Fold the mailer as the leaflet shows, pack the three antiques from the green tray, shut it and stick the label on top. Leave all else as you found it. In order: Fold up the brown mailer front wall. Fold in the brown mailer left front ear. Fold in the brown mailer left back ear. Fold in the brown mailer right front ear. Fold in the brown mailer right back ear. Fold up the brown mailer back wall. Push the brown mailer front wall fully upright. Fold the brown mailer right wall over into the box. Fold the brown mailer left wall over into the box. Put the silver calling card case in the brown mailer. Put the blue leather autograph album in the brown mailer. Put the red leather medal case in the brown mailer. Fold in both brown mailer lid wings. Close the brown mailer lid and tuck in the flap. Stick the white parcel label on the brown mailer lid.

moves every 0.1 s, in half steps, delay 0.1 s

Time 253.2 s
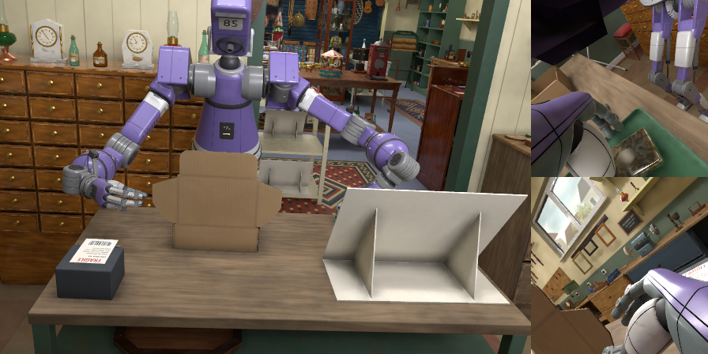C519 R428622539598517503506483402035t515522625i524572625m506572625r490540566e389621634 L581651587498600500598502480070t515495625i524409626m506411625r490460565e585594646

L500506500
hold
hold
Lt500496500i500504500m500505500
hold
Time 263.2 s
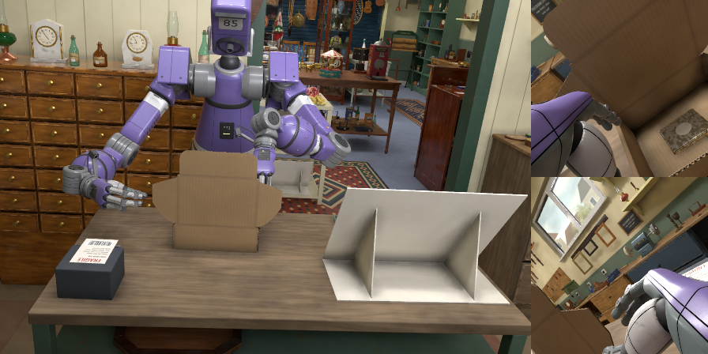C519 R428622539598517503506483402035t515522625i524572625m506572625r490540566e389620634 L509627568500600498500502600096t515512623i524395625m506394625r490460566e568606633

L605500519500504500500e582470572
L607502519502504500500e578462576
L605500517502506500500
L607500517500504500500
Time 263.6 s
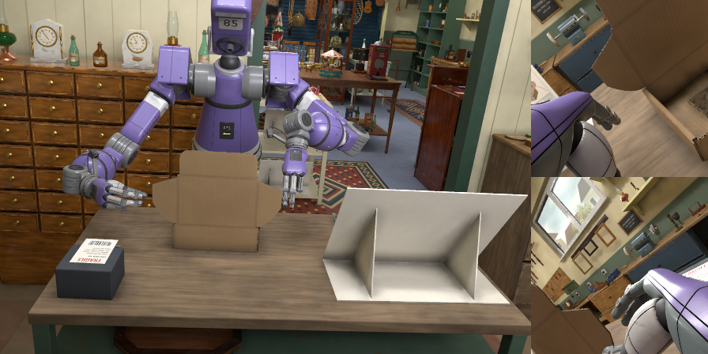C519 R428622539598517503506483402035t515522625i524572625m506572625r490540566e389620634 L532627572500600499504501600096t515512623i524396625m506394625r490460566e585598649

L603500517500504500500
L603500517500504500500
L605500517500506500500
L605500519
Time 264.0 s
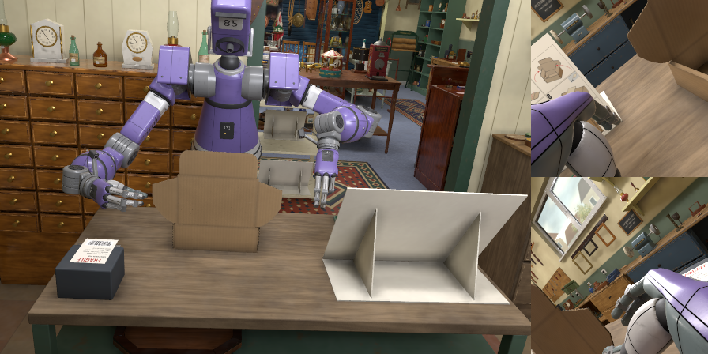C519 R428622539598517503506483402035t515522625i524572625m506572625r490540566e389620634 L554627576500600498508502600096t515512623i524396625m506394625r490460566e595585665

L607500519500504500500
L607500517500506500500
L603500517500506500500
L605500517500504500500
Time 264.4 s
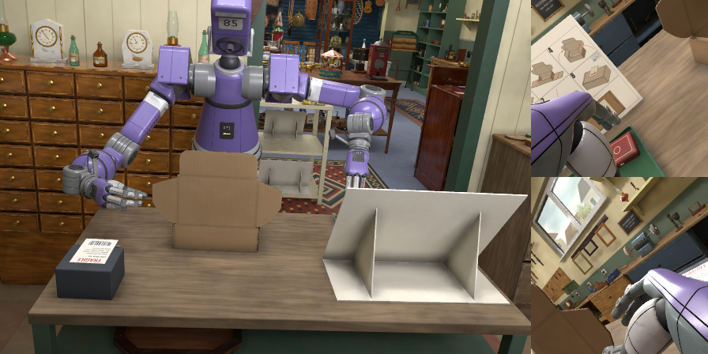C519 R428622539598517503506483402035t515522625i524572625m506572625r490540566e389620634 L577627580500600498512502599096t515512623i524396625m506394625r490460566e599568676

L603502517500504500500
L605508517500504500500
L593520517500504500500
L562546511
